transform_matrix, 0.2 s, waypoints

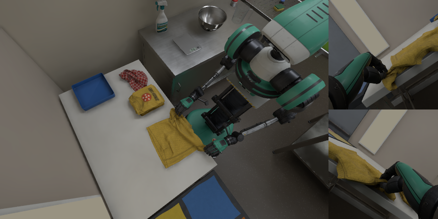R 440 -138 855, 68 13 -72, 71 13 70, 0, tips 13 42 123, 21 54 126, 3 55 125, -13 56 123, -29 57 110. L 438 162 853, 68 -12 -72, -72 12 -69, 0, tips 11 -42 123, 21 -51 125, 3 -55 126, -12 -55 122, -29 -58 111. Base. Camera 839 168 1916, -28 -34 -90, -84 55 5
right matrix: -0.181 0.707 0.684 0.440 0.983 0.128 0.128 -0.138 0.003 0.696 -0.718 0.855; gripper: 0.000; thumb: 0.013 0.042 0.123; index: 0.021 0.054 0.126; middle: 0.003 0.055 0.125; ring: -0.013 0.056 0.123; little: -0.029 0.057 0.110
left matrix: -0.166 -0.715 0.679 0.438 -0.986 0.118 -0.117 0.162 0.003 -0.689 -0.725 0.853; gripper: 0.000; thumb: 0.011 -0.042 0.123; index: 0.021 -0.051 0.125; middle: 0.003 -0.055 0.126; ring: -0.012 -0.055 0.122; little: -0.029 -0.058 0.111
base: 0.000 0.000 0.000

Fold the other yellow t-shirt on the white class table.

right matrix: -0.180 0.701 0.690 0.440 0.984 0.128 0.127 -0.138 0.001 0.701 -0.713 0.855; gripper: 0.025; thumb: 0.015 0.027 0.124; index: 0.021 0.066 0.125; middle: 0.004 0.066 0.125; ring: -0.012 0.066 0.122; little: -0.028 0.069 0.109
left matrix: -0.166 -0.718 0.676 0.438 -0.986 0.119 -0.116 0.162 0.003 -0.686 -0.728 0.853; gripper: 0.024; thumb: 0.015 -0.027 0.124; index: 0.021 -0.067 0.126; middle: 0.004 -0.066 0.126; ring: -0.012 -0.066 0.122; little: -0.028 -0.069 0.109
base: -0.001 0.000 0.000
